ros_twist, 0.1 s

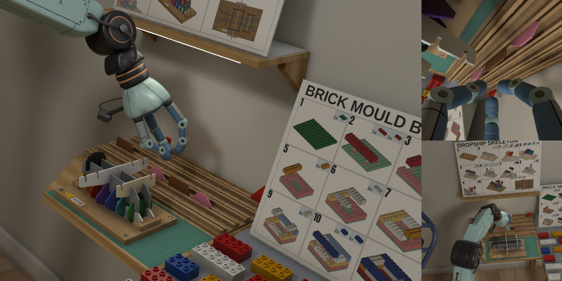R 608 33 865, 47 -21 -86, 73 64 24, 17, tips 0 -16 147, 15 8 146, -14 8 146. Base. Camera 338 -958 1322, 31 87 -39, 95 -29 10

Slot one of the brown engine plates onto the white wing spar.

twist: {linear: {x: 0.033, y: 0.034, z: -0.026}, angular: {x: -0.02, y: -0.15, z: -0.54}}
gripper: {position: 0.017}
thumb: {thumb_x: 0.000, thumb_y: 0.000, thumb_z: 0.000}
index: {index_x: 0.000, index_y: 0.000, index_z: 0.000}
middle: {middle_x: 0.000, middle_y: 0.000, middle_z: 0.000}
cmd_vel: {linear: {x: 0.000, y: 0.000}, angular: {z: 0.00}}
